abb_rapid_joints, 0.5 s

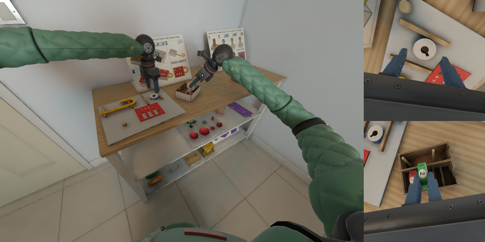R joints 62 43 -46 113 -103 80 2, 788 -126 88, 35 52 -78, 83 -56 0, 13. L joints 108 36 -105 101 -77 83 14, 783 106 71, 0 0 -100, -75 -67 0, 66. Torso joints 448. Base. Camera 145 -8 412, 72 -6 -69, -8 -100 0
T_ROB_R: MoveAbsJ [61.7,43.1,-46.1,112.9,-103.5,80.0,2.2], vmax, fine, tool0;
T_ROB_R: g_MoveTo 13.3;
T_ROB_L: MoveAbsJ [108.3,36.0,-104.6,100.9,-76.6,83.3,14.2], vmax, fine, tool0;
T_ROB_L: g_MoveTo 65.8;
Set_torso [448.1];
Set_base [0.0,0.0,0.0];

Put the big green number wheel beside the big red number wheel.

T_ROB_R: MoveAbsJ [60.8,43.3,-46.3,113.0,-104.0,79.2,1.9], vmax, fine, tool0;
T_ROB_R: g_MoveTo 0.3;
T_ROB_L: MoveAbsJ [108.0,35.9,-105.8,101.4,-77.1,82.0,14.4], vmax, fine, tool0;
Set_base [-0.1,0.0,0.0];
